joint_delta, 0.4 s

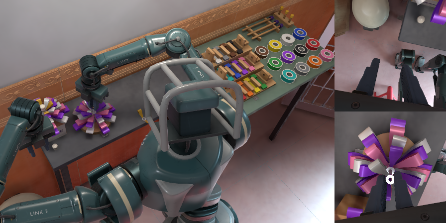R joints 115 2 -112 81 -61 75 -43, 449 50 879, 0 0 -100, -92 -40 0, 14. L joints 131 73 -109 123 -69 100 -133, 340 305 949, 1 0 -100, -6 -100 0, 35. Torso joints 254. Base. Camera -297 422 1943, 42 -44 -79, -61 -78 11

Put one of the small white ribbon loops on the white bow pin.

R491500494505492490503499 B500500500
